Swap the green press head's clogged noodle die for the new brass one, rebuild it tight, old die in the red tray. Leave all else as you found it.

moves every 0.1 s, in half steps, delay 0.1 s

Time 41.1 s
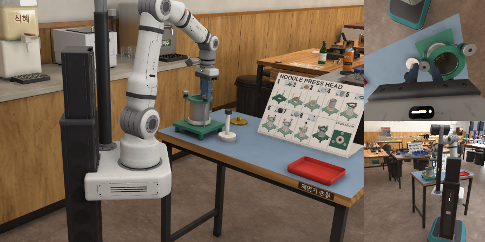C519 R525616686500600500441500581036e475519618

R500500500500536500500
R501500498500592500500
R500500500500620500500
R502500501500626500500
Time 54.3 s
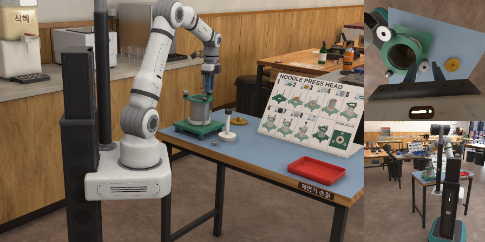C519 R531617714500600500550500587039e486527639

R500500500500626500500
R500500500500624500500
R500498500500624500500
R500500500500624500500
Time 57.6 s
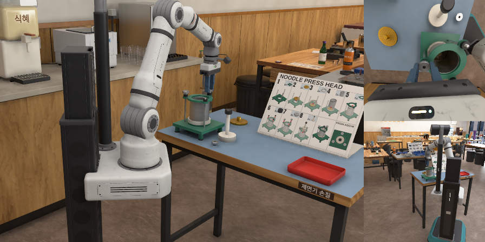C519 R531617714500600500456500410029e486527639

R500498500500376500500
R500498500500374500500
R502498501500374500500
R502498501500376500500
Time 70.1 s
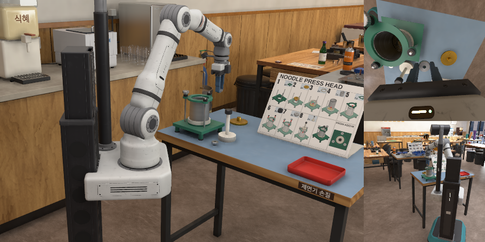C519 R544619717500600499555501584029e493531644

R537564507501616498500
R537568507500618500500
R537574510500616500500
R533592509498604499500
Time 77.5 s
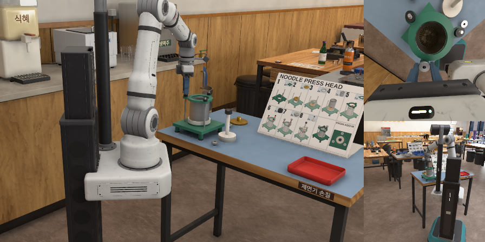C519 R504617705500600500526500403029e473520626

R500500500500376500500
R502500501500376500500
R502500501500374500500
R500500500500374500500
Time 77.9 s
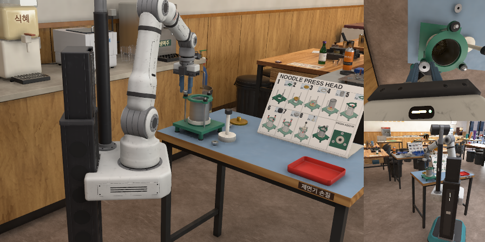C519 R504617705500600500596500471029e473520626

R500500500502376501500
R500500500502376501500
R500500500499374502500
R500500500499374502500
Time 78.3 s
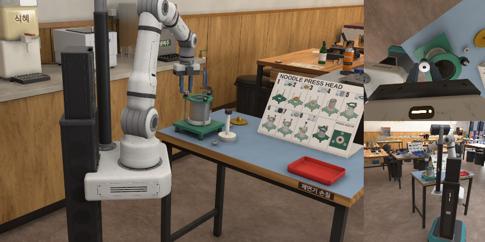C519 R504617705500600500588500547029e473520626

R500500500500376500500
R500500500500376500500
R500500500499374502500
R500500500499374502500
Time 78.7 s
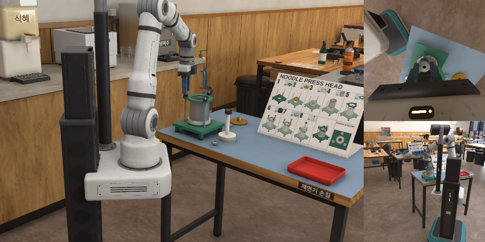C519 R504617705501600500519500598029e473520626

R500500500500376500500
R500500500500376500500
R500500500500382500510
R500500500500418500509
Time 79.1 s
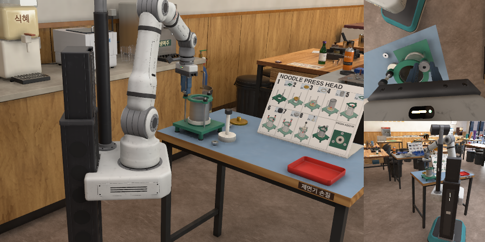C519 R504617705501600500435500576029e473520626

R500500500499468502500
R500500500500536500500
R500500500500592500500
R500498500500620500500
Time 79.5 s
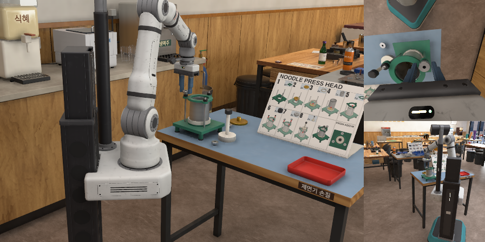C519 R504617705500600500431500573038e473520626

R502498501500626500500
R500500500500626500500
R498500499500624500500
R500500500498624499500
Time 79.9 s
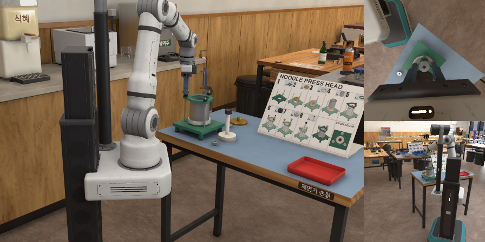C519 R504617705500600500514500599038e473520626

R500500500498624499500
R500500500500624500500
R500500500500626500500
R500500500500626500500
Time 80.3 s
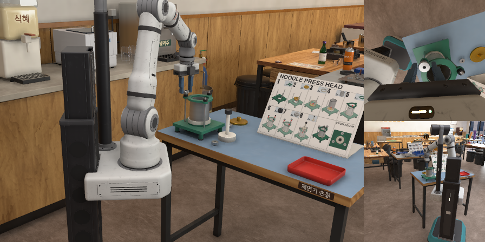C519 R504617705500600500586500552038e473520626

R500500500500624500500
R500498500500624500500
R500498500500626500500
R500500500498626499500
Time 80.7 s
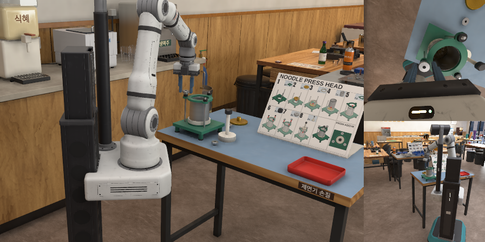C519 R504617705500600500594500465038e473520626

R500500500500624500500
R500500500500624500500
R500500500500624500500
R500500500500624500500
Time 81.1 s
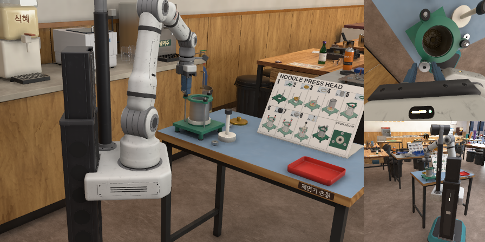C519 R504617705500600500520500402038e473520626

R500500500500626500500
R501500498500626500500
R500500500500624500500
R500500500500624500500
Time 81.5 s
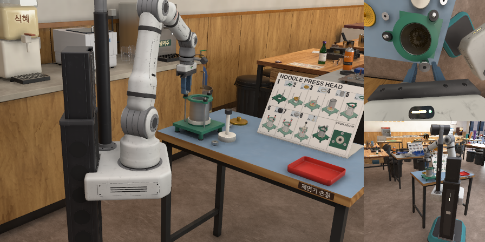C519 R504617705500600500445500416038e473520626

R500500500500624500500
R500500500500626500500
R500498500498618499462
R500498500498580499500
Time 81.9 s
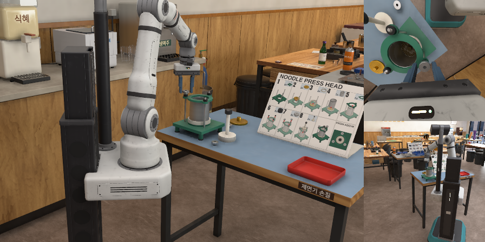C519 R504617705500600500400500491038e473520626

R500500500500540500500
hold
hold
R500500500500500500500
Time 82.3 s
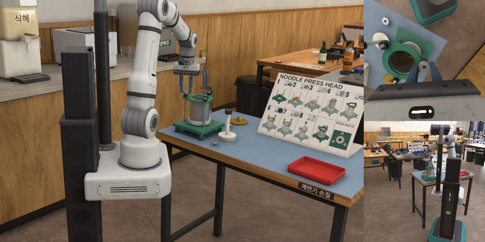C519 R504617705500600500402500518029e473520626

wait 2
R500500500500450500500
R500500500500400500500
R500500500500376500500
R501500498500376500500
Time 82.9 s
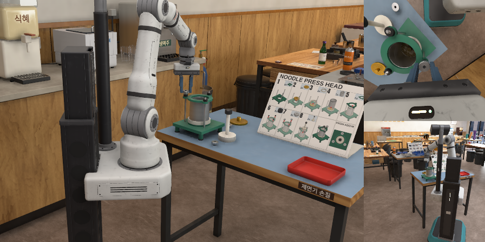C519 R504617705500600500407500463029e473520626

R501500498502376501500
R501500498502374501500
R501500498500374500500
R503500500500376500500
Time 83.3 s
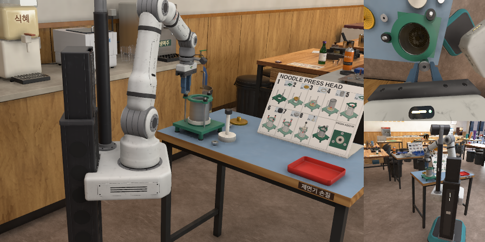C519 R504617705500600500461500408029e473520626

R503500500500376500500
R502500501500374500500
R502500501500374500500
R502500501500376500500
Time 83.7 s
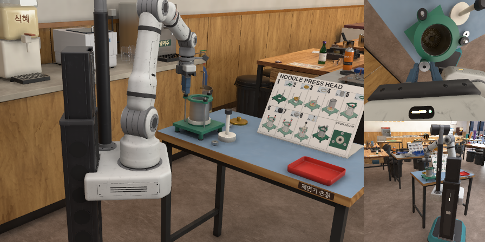C519 R504617705500600500547500412029e473520626

R502500501502376501500
R502500501502374501500
R502500501502374501500
R502500501502376501500
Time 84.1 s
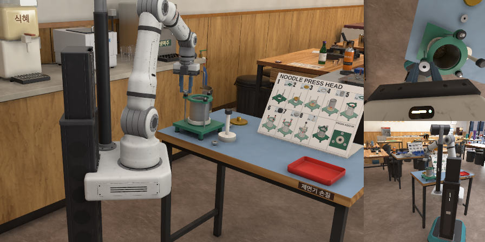C519 R504617704500600500598500482029e473520626

R502500501502376501500
R500500503500374500500
R500500503500374500500
R499500502500376500500
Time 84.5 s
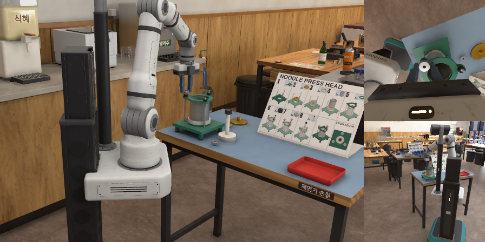C519 R504616705501600500568500573029e473520626

R499500502499376502500
R499500502499374502500
R499500502499374502500
R500500500500376503500
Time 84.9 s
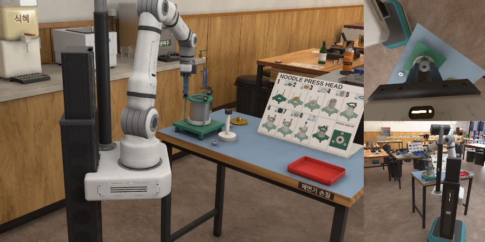C519 R504616705501600500485500599029e473520626

R500500500500376503500
R500500500500382500510
R500500500500418500509
R500500500500468500500
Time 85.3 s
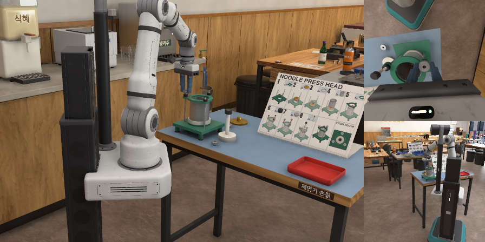C519 R504616705500600500423500563030e473520626

R500500500500536500500
R500500500500592500500
R500500500500620500500
R500500500500624500500
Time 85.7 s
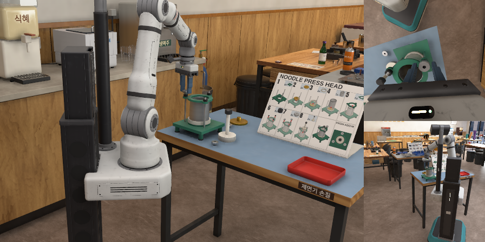C519 R504616705500600500449500586038e473520626

R498500499500624500500
R500500500498626499500
R500498500498626499500
R500498500498624499500
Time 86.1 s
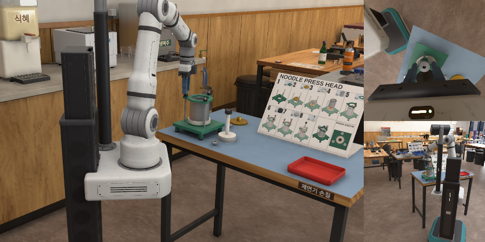C519 R504617705500600500535500594038e473520626

R498500499500624500500
R500500500500626500500
R500500500500626500500
R500500500498624499500
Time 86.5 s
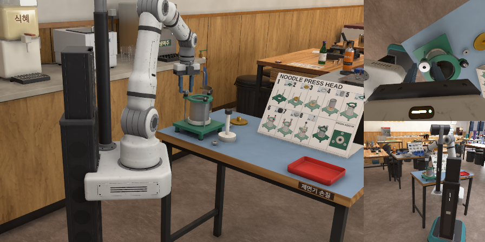C519 R504616705500600500595500531038e473520626

R500500500498624499500
R500500500500624500500
R500500500500626500500
R500500500500626500500
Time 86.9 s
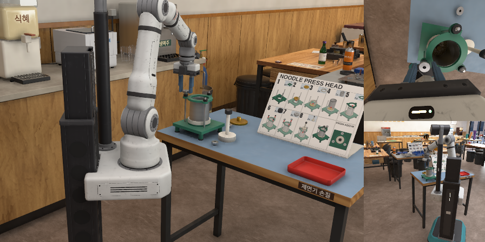C519 R504617705500600500584500445038e473520626

R500500500500624500500
R501500498500624500500
R500498500500624500500
R500498500498624499500
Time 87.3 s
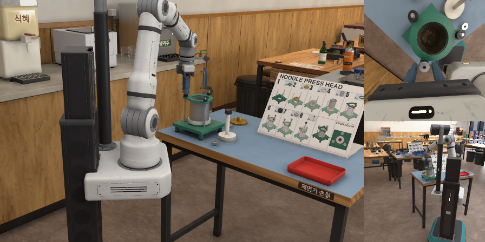C519 R504617705500600500509500400038e473520626

R500500500498626499500
R500500500500626500500
R500500500500624500500
R500500500500624500500
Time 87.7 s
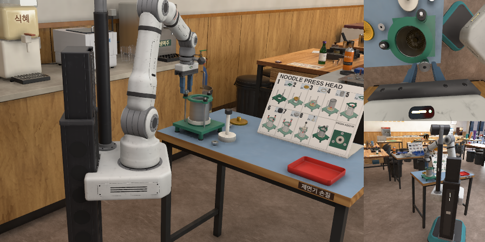C519 R504616705500600500428500431038e473520626

R500500500500624500500
R500500500498618499462
R500498500498582499500
R500500500501540498500
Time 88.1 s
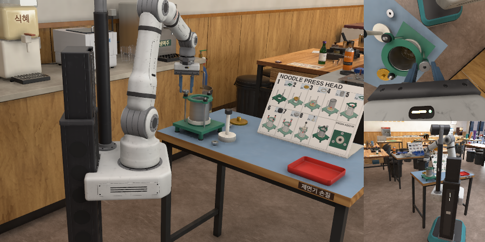C519 R504616705500600500401500513030e473520626

R500500500501512498500
hold
R500500500500500500500
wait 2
R500500500500450500500
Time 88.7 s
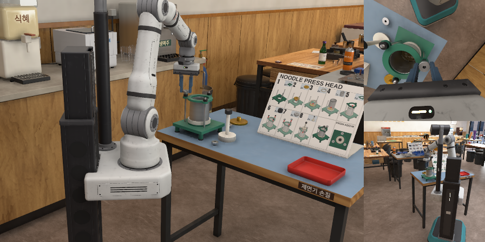C519 R504616705500600500402500518029e473520626

R500500500500400500500
R500500500500378500500
R500500500500376500500
R500500500500374500500
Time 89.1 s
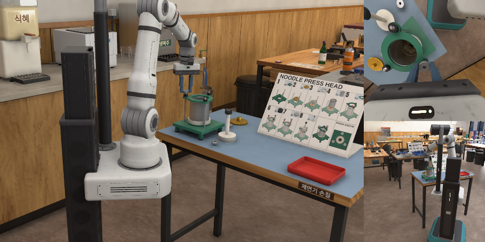C519 R504616705500600500412500453029e473520626

R500500500502374501500
R500500500502376501500
R500500500500376500500
R500500500500374500500
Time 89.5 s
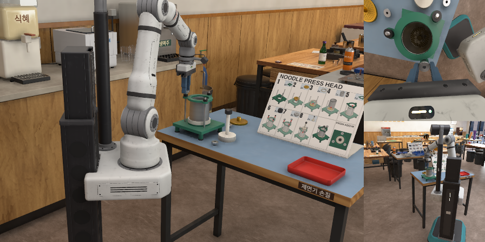C519 R504616705500600500471500404029e473520626

R502500501500374500500
R502500501500376500500
R502500501500376500500
R502500501500374500500
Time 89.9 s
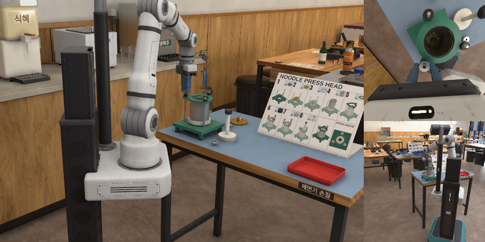C519 R504616705500600500556500417029e473520626

R502500501500374500500
R502500501500376500500
R502500501500376500500
R502500501500376500500
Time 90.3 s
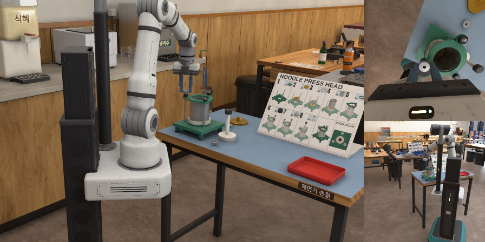C519 R504616705500600500600500493029e473520626

R500500500499374502500
R500500500499374502500
R500500500500374503500
R500500500500376503500
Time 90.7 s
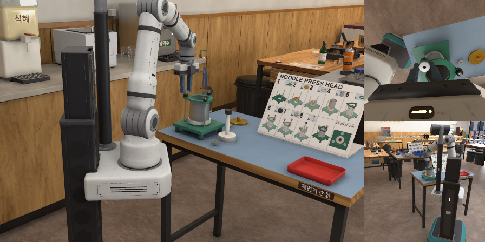C519 R504616705501600500568500573029e472520626

R500500500500376500500
R500500500500376500500
R500500500500374500500
R500500500500374500500
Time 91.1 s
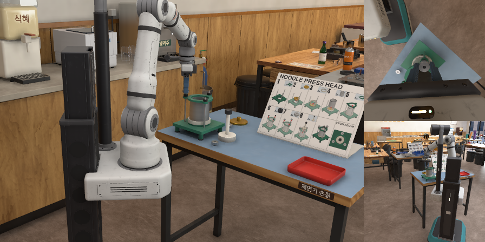C519 R504616705500600500485500599029e473520626

R500500500500382500510
R500500500500420500509
R500500500500468500500
R500500500500536500500
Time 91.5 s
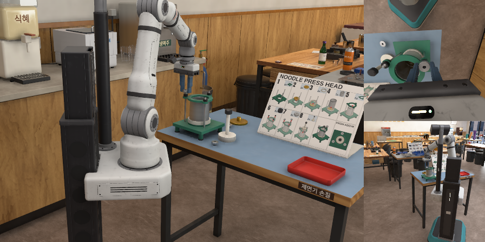C519 R504616705500600500419500558036e472520626

R500498500500592500500
R500498500500620500500
R500500500500624500500
R500500500500624500500
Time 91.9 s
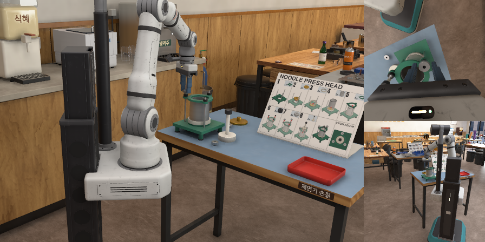C519 R504616705500600500459500591038e473520625

R500500500500626500500
R500500500500626500500
R500500500498624499500
R500500500498624499500
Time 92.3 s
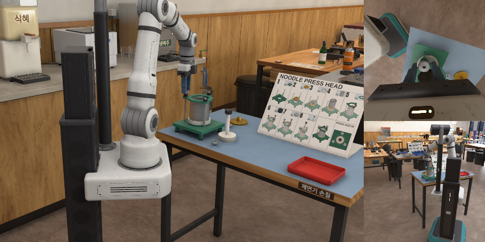C519 R504616705500600500555500583038e473520626

R500500500500624500500
R500500500500626500500
R500498500500618500462
R500500500500580500500
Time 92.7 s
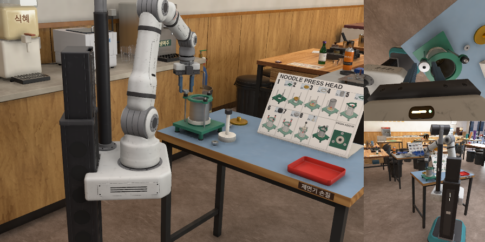C519 R504616705500600500598500520038e473520626

hold
R500500500500464500500
R500500500500408500500
R500500500500380500500
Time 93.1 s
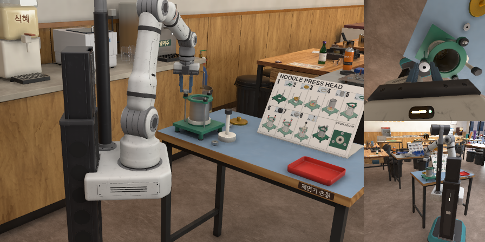C519 R504616705500600500600500504029e473520626

R500500500500376500500
R500500500500374500500
R500500500500374500500
R500500500500374500500
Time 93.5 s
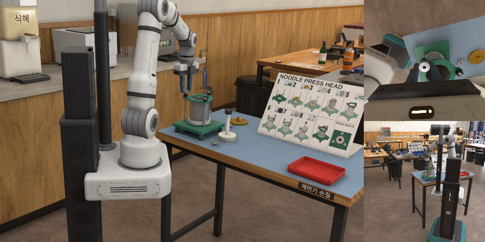C519 R504616705500600500568500573029e472520626

R500500500500376500500
R502500501499376502500
R502500501499376502500
R500496500502376501500
